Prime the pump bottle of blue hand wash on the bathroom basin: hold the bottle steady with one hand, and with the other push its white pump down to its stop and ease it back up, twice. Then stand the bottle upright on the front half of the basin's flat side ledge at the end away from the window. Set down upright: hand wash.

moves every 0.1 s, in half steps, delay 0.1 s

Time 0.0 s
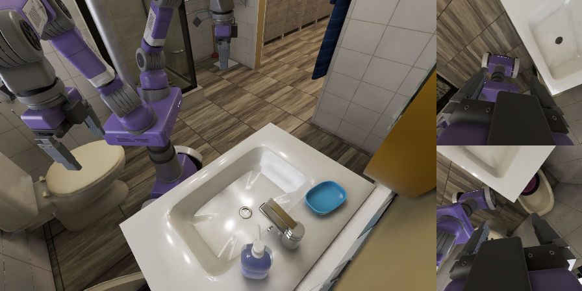C547 R423583325500600500490500400094e393530393 L503586433500600500490500400094e451539485

hold
R506504498500498497500
R515510493501498494500
R529522485504496489500
R546534477505494484500
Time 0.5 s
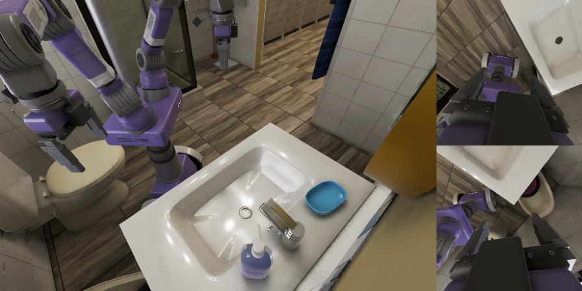C547 R425584324503600501491501400094e393530392 L503586433500600500490500400094e451539485

R561544471506492478500
R570550466508490474500
R573554464505492471500
R573556464504494469500
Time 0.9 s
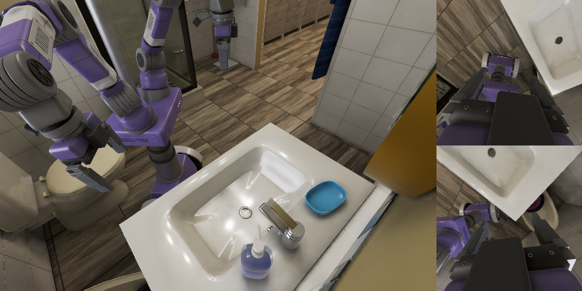C547 R439594317520598507499507400094e399533384 L503586433500600500490500400094e451539485

R572554465504496469500
R573554464502498470500
R576558464501500469500
R578560463500502467500
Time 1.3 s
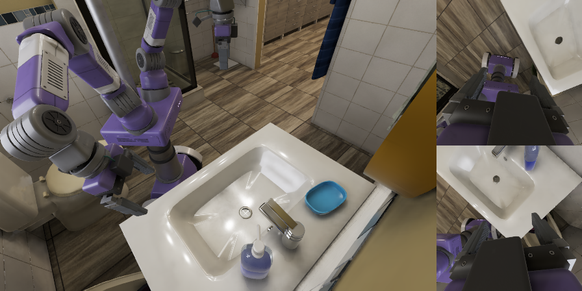C547 R455606309541591510504510401094e407538374 L503586433500600500490500400094e451539485

R578560463497504467500
R575558463496506468500
R573558464495508471500
R573560464495510474500
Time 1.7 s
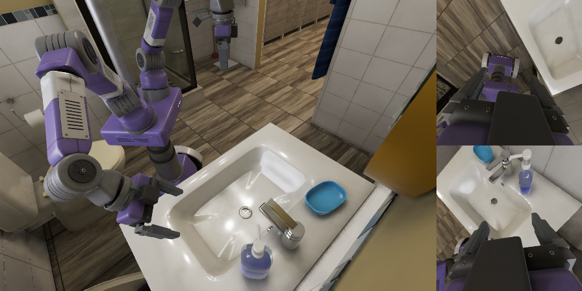C547 R472620301561579507503507400094e414545365 L503586433500600500490500400094e451539485

R572560465495512474500
R569558465493514475500
R561554468493514480500
R555550473493514485500
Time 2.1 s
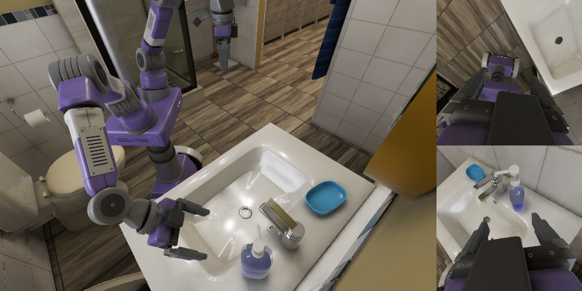C547 R487633293575566498495503400094e419555356 L503586433500600500490500400094e451539485

R543538480494512489500
R527524486495508494500
R512512493496504495500
R503504498
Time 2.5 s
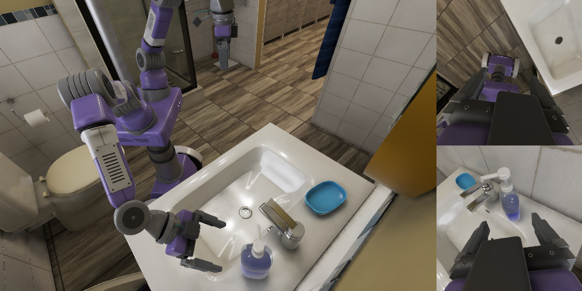C547 R495640289579561491488500401094e423562351 L503586433500600500490500400094e451539485

hold
hold
R503500500
R509506498500500497500
R516514495500500493500
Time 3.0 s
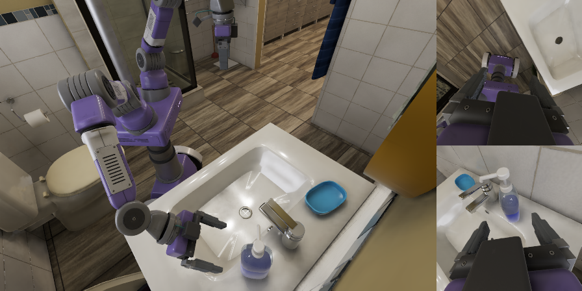C547 R495640289579560490488500401094e423563351 L503586433500600500490500400094e451539485

R530526490499500488500
R543534484497500487500
R553540484499500488500
R559540485498500491500
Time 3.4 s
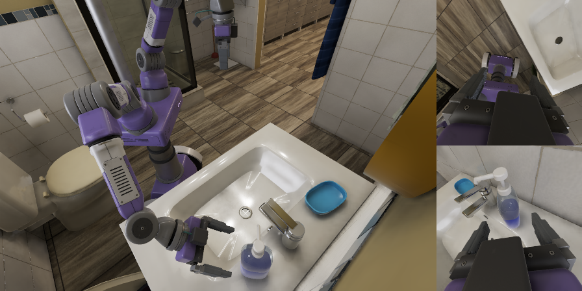C547 R502646287584554490488500401094e425570347 L503586433500600500490500400094e451539485

R561538491
R558534493500502497500
R549528495
R536522495499500498460
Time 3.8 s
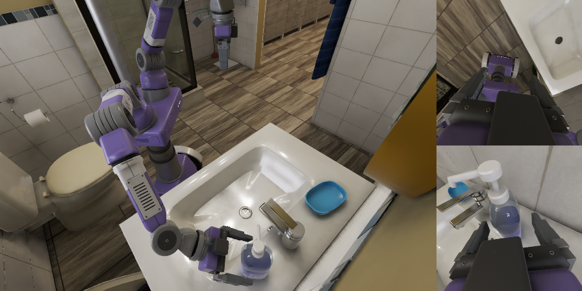C547 R515654285586550490488500401094e432583344 L503586433500600500490500400094e451539485

R525512496500500500460
R514506499500500500460
hold
R500502500
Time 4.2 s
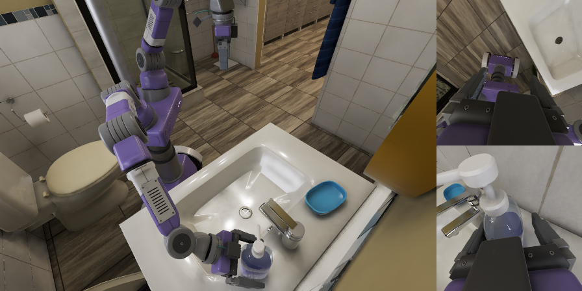C547 R521657284586550490488500401094e436589344 L503586433500600500490500400094e451539485

R499500498500500500460
R499500498500500500460
R500500500500500500490
R500500500500500500490
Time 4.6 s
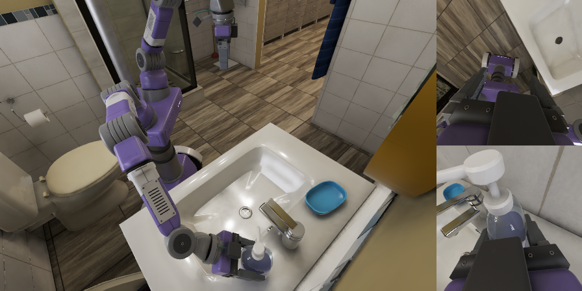C547 R521657284586550490488500401062e436589344 L503586433500600500490500400094e451539485

R500500500500500500490
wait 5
R498494501 L502504493499502498500
R495486506 L506508485498506497460
R489476516500496500500 L511516471497510492460
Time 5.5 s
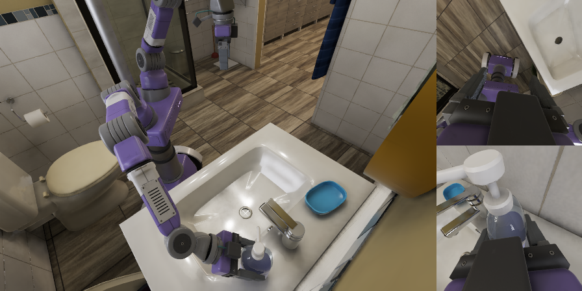C547 R521657284586550490488500401061e435589344 L504587432501600499490500401094e451539485

R482472529500490500500 L515522461494514489460
R469470549500482500500 L518530448493520488500
R459476565500476500500 L521534439493522485500
R454484578500468500500 L521534436492522483460
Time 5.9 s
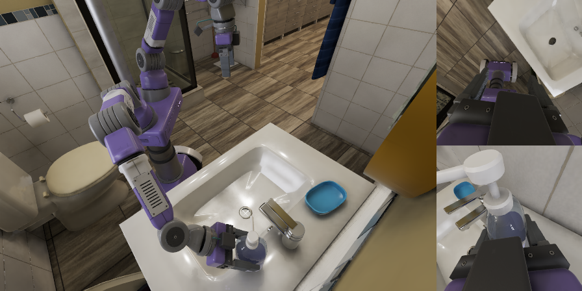C547 R516652290586550496495500400061e432580345 L507591424507600496479497402079e452541482

R450492586500464500500 L523534434489522483460
R452498592500464500500 L524534436489522483460
R462504595502464499500 L524534436492524483460
R477514598502464499500 L524534436492524483460
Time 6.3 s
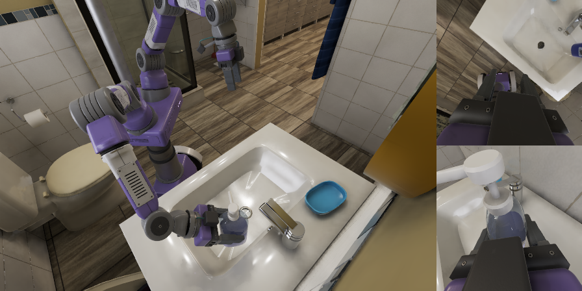C547 R506650308585550516519500402061e425571347 L512599410518597487462495408049e454544476

R490522601500466500500 L523534434491522485466
R504528603500468500500 L523534434489522483500
R515532602500472500500 L524534436489524483500
R526536596500476500500 L523534434491524485500
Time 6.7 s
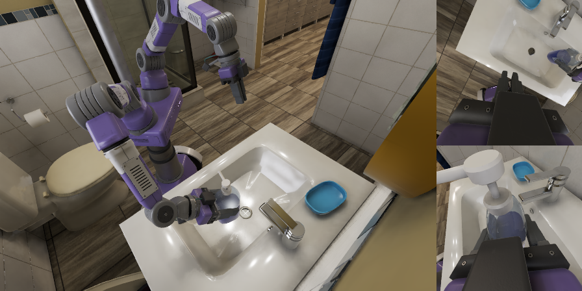C547 R503655330578550537543500410061e426570348 L517607395527594477446495416003e457550469

R538538589502482499500 L523534434492522483500
R550540578501488502500 L522538437492520483500
R559540573501492502500 L524542439492520486500
R565540571500494500500e550534509 L527552444493516488500
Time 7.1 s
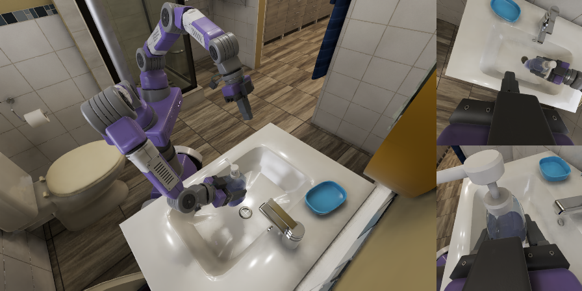C547 R512663350572550548555500417061e433574348 L522615381533588467432498427000e460557462

R565540568499494498500e553538512 L529562450494510492500
R559540560500496500500 L528572458496506495500
R552538551500496500500 L526574468
R539532538 L519564478
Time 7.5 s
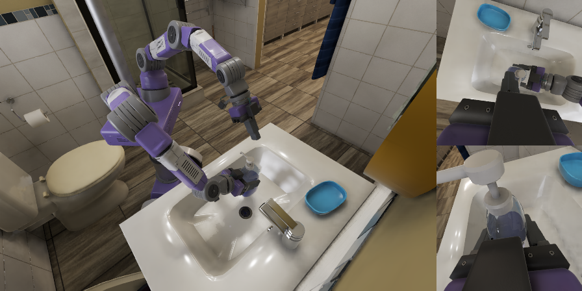C547 R526673364570550551559500419061e444583350 L528628370535585461425500434000e465570454

R525526526 L512550486
R514514515500500500500 L505532494
R505508506 L502518499
hold
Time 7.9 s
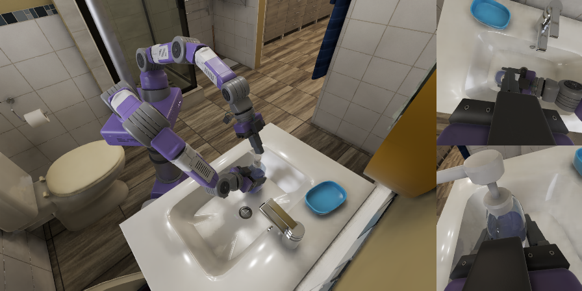C547 R532679371569550552560500420061e449589352 L530640366535585460425500434000e466580450

hold
hold
R499504498 L500506500
R498510497 L500514500
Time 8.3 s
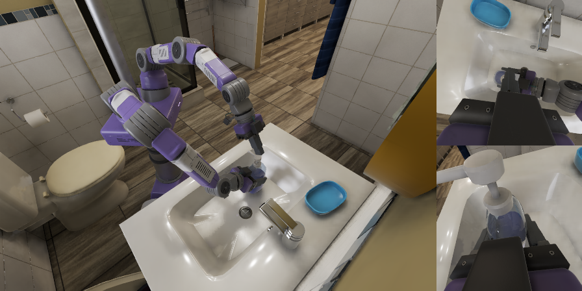C547 R532679371569550552560500420061e449589352 L531640366535585460425500434000e466580450

R496516498 L500522500
R496516498 L498526501
R499512498 L498528501
R499508498 L500528500
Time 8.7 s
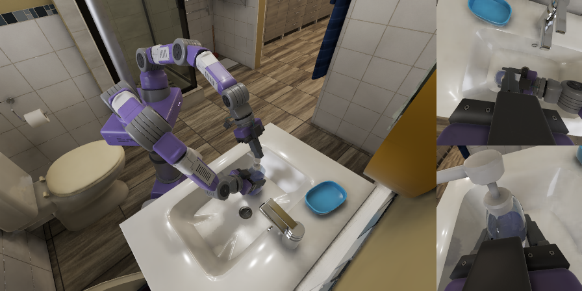C547 R532683370569550552560500420061e449592351 L530646366535585460425500434000e467582449

R497506500 L500526500
R500502500 L500522500
R500500500 L500518500
L500518500
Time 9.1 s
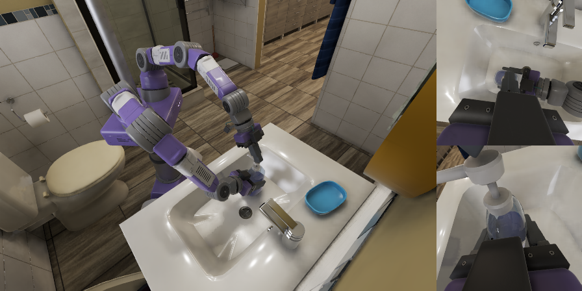C547 R532684370569550552560500420061e449593351 L530651366535585460425500434000e467584449

L500518500
L501522502
L501526502
L501528502
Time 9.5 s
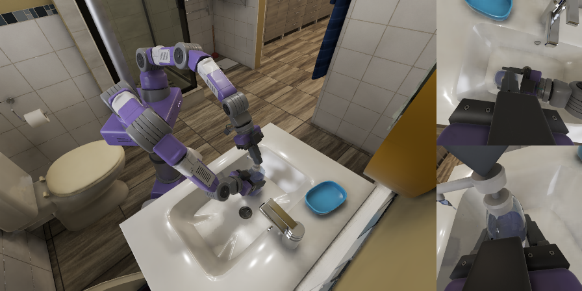C547 R532684370569550552560500420061e449593351 L530653366535584460425500434000e468585449

L501528502
L501526502
L501526502
hold
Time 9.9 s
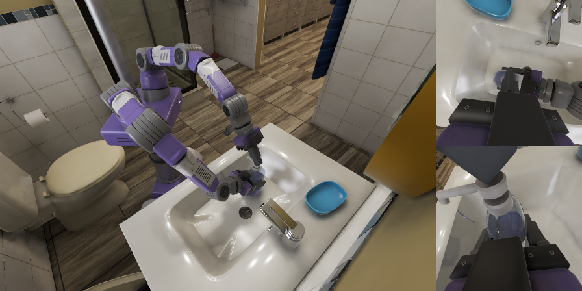C547 R532684370569550552560500420061e449593351 L530654366536584459425500434000e468585448

hold
L501522502
L501520502
L501514502
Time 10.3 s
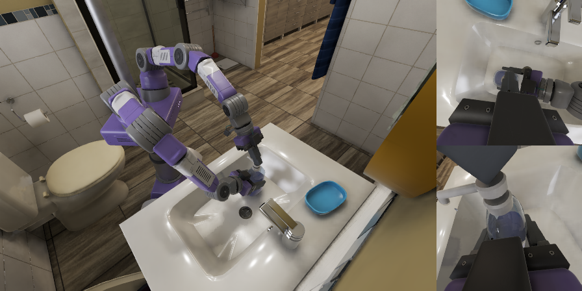C547 R532684370569550552560500420061e449593351 L530654366536584459425500434000e468585448

L501508502
L501504502
L501500502
L501498502
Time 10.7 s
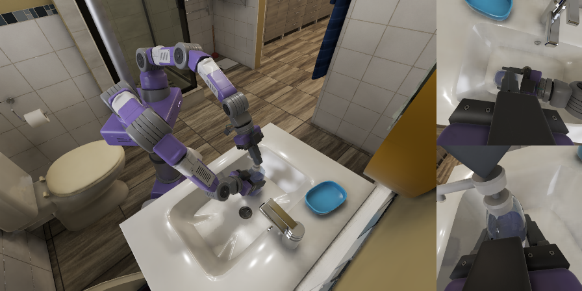C547 R532684370569550552560500420061e449593351 L530653366535584460425500434000e468585449

L501496502
L500494500
L500492500
L500492500
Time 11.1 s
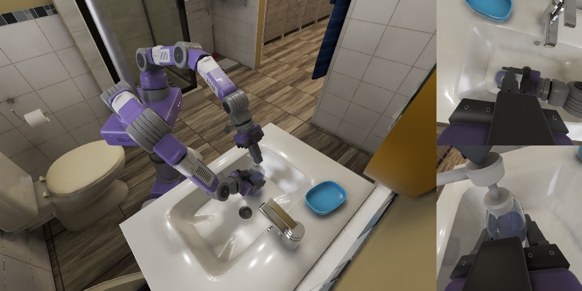C547 R532684370569550552560500420061e449593351 L530651366535585460425500434000e467584449

L500492500
L500498500
L500504500
L500512500
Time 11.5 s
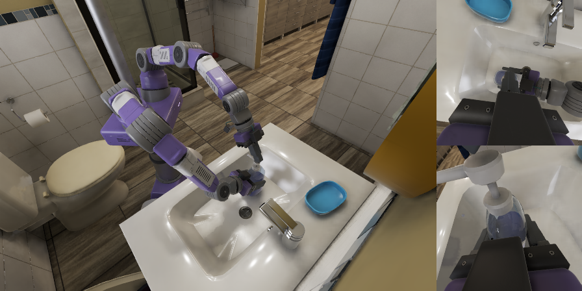C547 R532684370569550552560500420061e449593351 L530650366535585460425500434000e467584449

L501518502
L501522502
L501524502
L500528503
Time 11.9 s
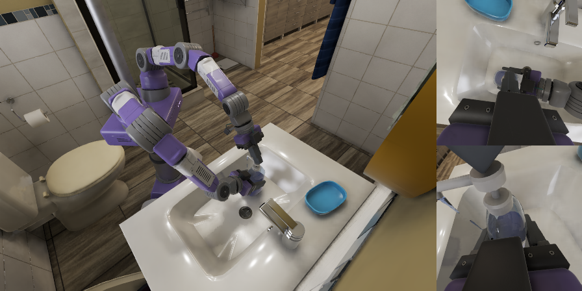C547 R532684370569550552560500420061e449593351 L530653366535584460425500434000e467585449

L500530503
L501530502
L500530503
hold
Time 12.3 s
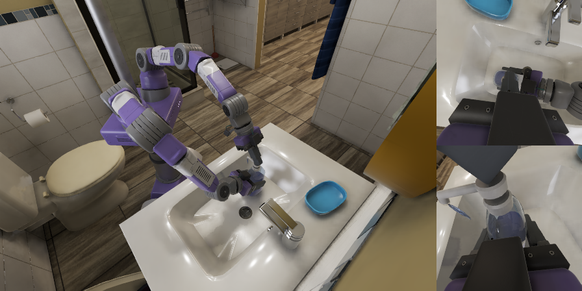C547 R532684370569550552560500420061e449593351 L530654366536584459425500434000e468585448

hold
hold
hold
hold
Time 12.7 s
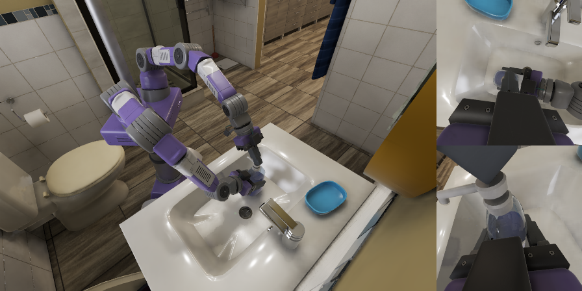C547 R532684370569550552560500420061e449593351 L530654366536584459425500434000e468585449

L500526503
L501522502
L501516502
L500510503
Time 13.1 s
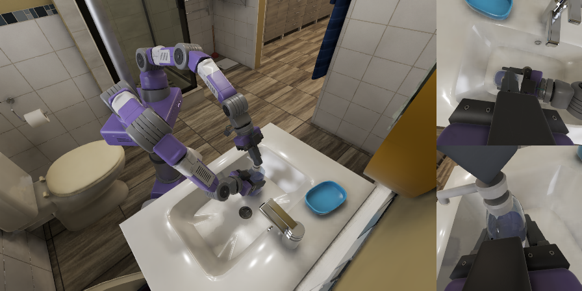C547 R532684370569550552560500420061e449593351 L530654366536584459425500434000e468585448

L500504503
L501502502
L500500500
L498498501
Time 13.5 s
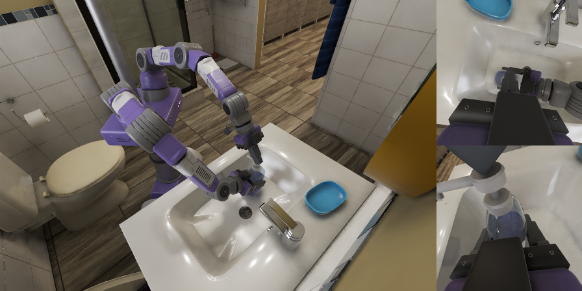C547 R532684370569550552560500420061e449593351 L531652366535584460425500434000e468585449

L500496503
L501494502
L500490500
L497478502
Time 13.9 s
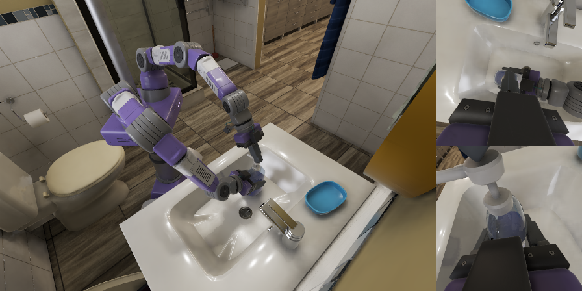C547 R532684370569550552560500420061e449593351 L531651366535585460425500434000e467584449

R500498500 L495460506
R501492502 L491438512
R502480503 L487418515
R506462508 L483406521
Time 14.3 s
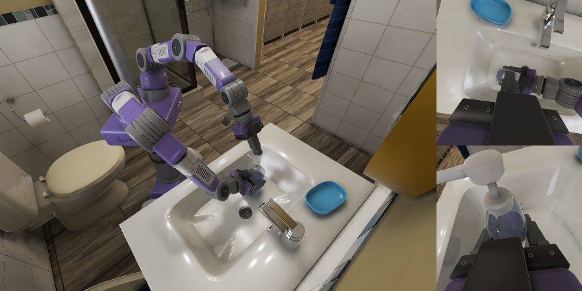C547 R532683371569550552560500420061e449593351 L529640368535585460425500434000e466578451

R510446513 L481406525
R515430519500498500500 L479420539502498503500
R519420528500496500500 L476440557504496505500
R523418540500496500500 L473460579505496506500
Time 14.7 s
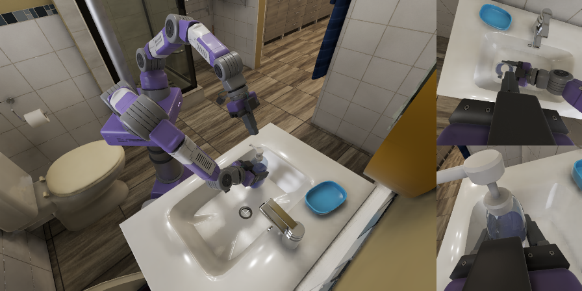C547 R534670374569550553561500421061e448584353 L525621375535585461426500433000e463564458

R528420549502496499500 L469476594509494508500
R535430559502496499500 L469484600509492508500
R542442564500494500500 L469484600507492510500e482448575
R546458573500494500500 L467484601509492511500
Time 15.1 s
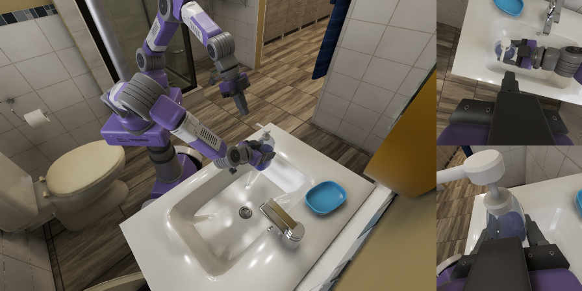C547 R541654385567550555563500423061e449572359 L518616395532589467429499429000e458549473

R553472578499496498500 L467486601510492510500
R557486580500496500500e545506541 L467486601509492508500
R559496576500496500500e550514545 L469484600507492510500
R556504573500496500500 L469484600509492511500
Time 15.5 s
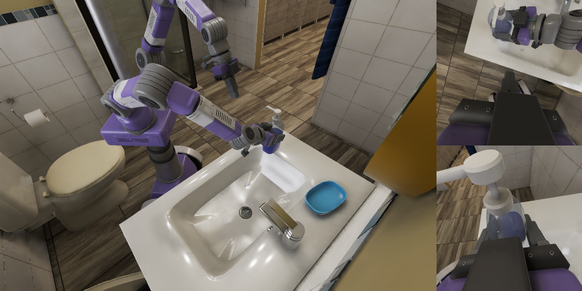C547 R553649402564550558566500425061e457571368 L511612417528593474434499425000e452539489

R551510567 L467484601509492511500
R539514551502498499500 L467484601509492508500
R528514536 L466484600509492508500
R517512522 L467484598509494511500
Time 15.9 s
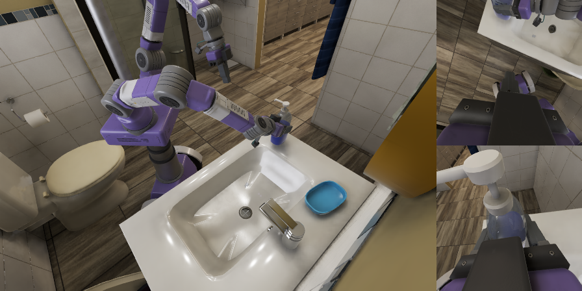C547 R564652415563550559568501427061e466576376 L504609440523595481439499421000e443533503

R509510511499500498500 L467484598509494511500
R504506502 L469484597507492510500
L470484592507492510500
R500500500 L477488568508494507500
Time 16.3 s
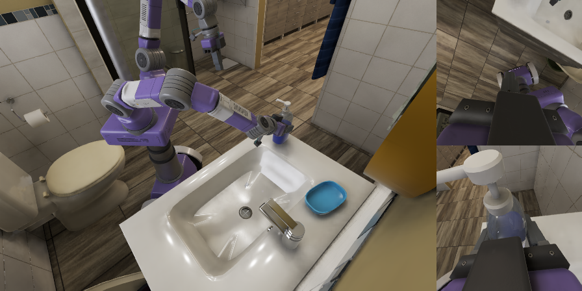C547 R566653418564550559568500427061e468579378 L497605461517598487443499418000e433531515

L486492544
L496498521502498503500
L499500506
L500500500
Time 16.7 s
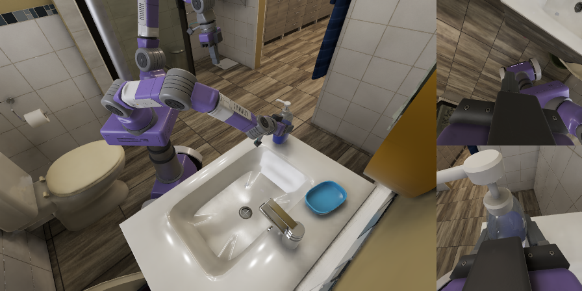C547 R566654418564550559568500427061e469580378 L494604470514598490445500416000e428530520

hold
hold
R499504498
R499510498
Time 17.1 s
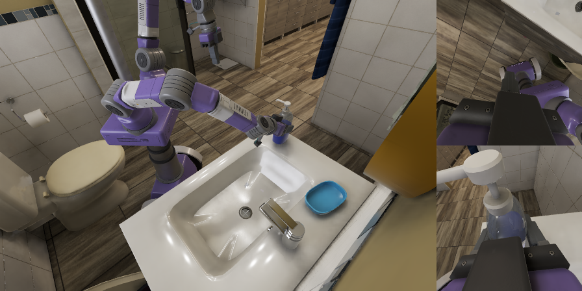C547 R566654418564550559568500427061e469580378 L494604469514599490445500416000e428530520

R500514500
R500514500
R500510500
R500506500500500500533
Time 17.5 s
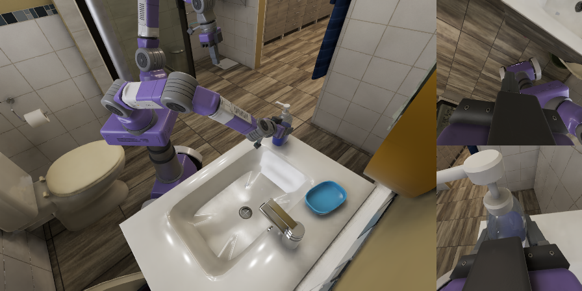C547 R566657418564550559568500427061e469582377 L494604469514599490445500416000e428530520

hold
R498500501
hold
R499502498
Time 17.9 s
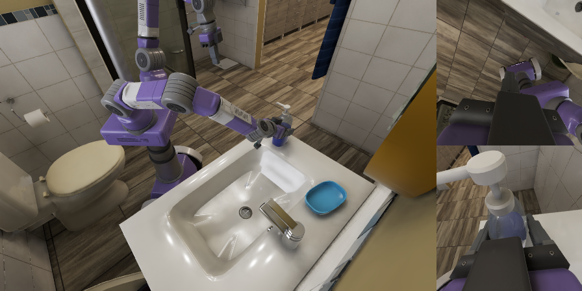C547 R566657418564550559568500427080e469582377 L494604469514599490445500416000e428530520

hold
hold
hold
R491494492
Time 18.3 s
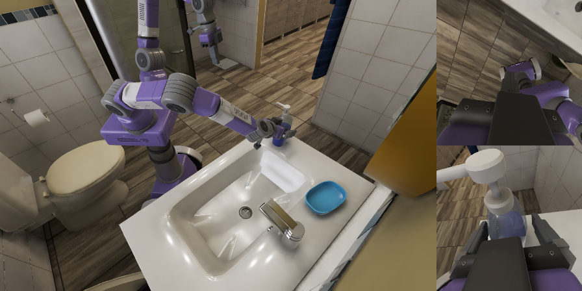C547 R566657418564550559568500427094e469582377 L494604469514599490445500416000e428530520

R479484483
R464470467
R451460452
R443454446
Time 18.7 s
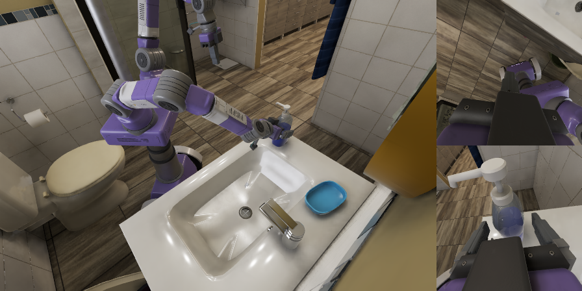C547 R560653412564550559568500427094e465578374 L494604469514599490445500416000e428530520

R439454444
R442454444
R447458448e454452493
R459468461
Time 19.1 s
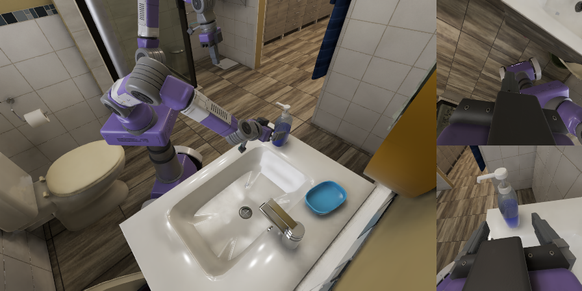C547 R547642400564550559568500427094e453566368 L494604469514599490445500416000e428530520

R474480477
R489492489
hold
R500500500
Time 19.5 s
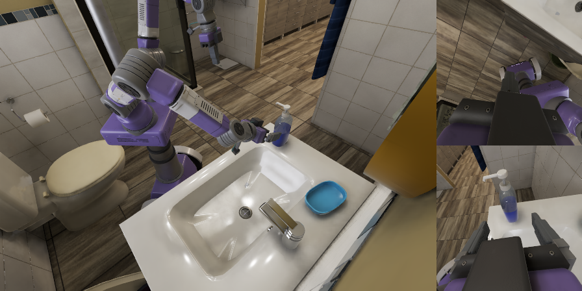C547 R542639396564550559568500427094e448561367 L494604469514599490445500416000e428530520

hold
hold
hold
R500500500
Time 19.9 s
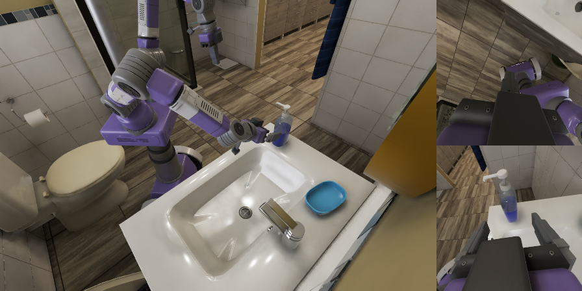C547 R542639396564550559568500427094e448561367 L494604469514599490445500416000e428530520

hold
hold
hold
hold
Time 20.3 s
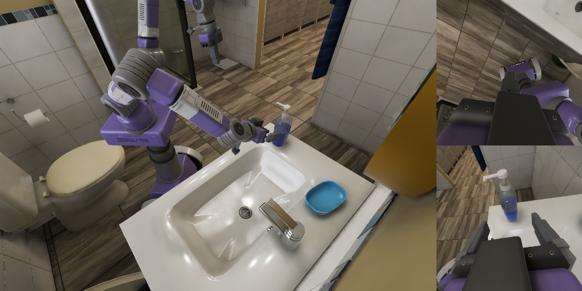C547 R542639396564550559568500427094e448561367 L494604469514599490445500416000e428530520

hold
hold
hold
hold
